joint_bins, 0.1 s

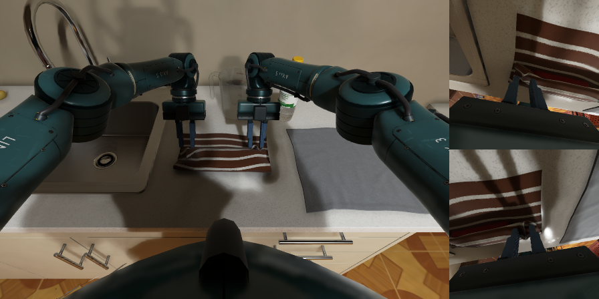R joints 84 0 -109 28 -63 98 27, 536 -91 963, -43 1 -90, 0 -100 -1, 22. L joints 86 0 -119 27 -55 98 23, 538 108 961, -44 1 -90, -1 -100 0, 22. Torso joints 482. Base. Head 0 48. Camera 108 0 1408, 67 0 -74, 0 -100 0

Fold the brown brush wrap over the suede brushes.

129 130 128 132 128 126 130 51 129 129 128 130 127 126 129 51 128 128 128 128 128 128
